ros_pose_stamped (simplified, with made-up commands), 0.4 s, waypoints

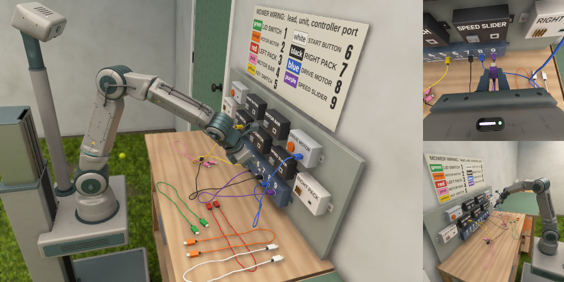R 610 -194 1024, 63 1 -78, 2 -100 0, 17. Base. Camera 198 -908 1562, 29 83 -48, 95 -29 7
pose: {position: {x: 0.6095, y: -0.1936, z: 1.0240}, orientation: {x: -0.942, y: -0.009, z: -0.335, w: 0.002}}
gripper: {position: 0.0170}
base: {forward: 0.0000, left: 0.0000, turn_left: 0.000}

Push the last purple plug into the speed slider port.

pose: {position: {x: 0.6672, y: -0.2005, z: 1.0165}, orientation: {x: -0.941, y: -0.003, z: -0.337, w: -0.001}}
gripper: {position: 0.0000}
base: {forward: 0.0001, left: 0.0000, turn_left: 0.000}
